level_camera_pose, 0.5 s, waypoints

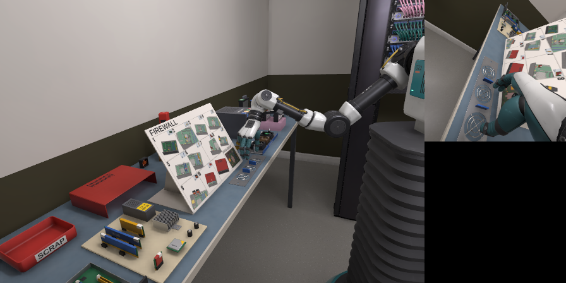R 143 419 990, 0 100 0, -63 0 -78, 78, tips 15 1 124, 24 94 126, 6 95 125, -10 40 65, -21 39 59. Base. Camera 479, -2 34 94, 100 6 0
R536605497500600500437500422078t500500500i500500500m500500500r500500500l500500500 B500500500

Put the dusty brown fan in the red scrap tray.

R549601532500600500401500486071t500503500i500497500m500496500r499500501l500500501
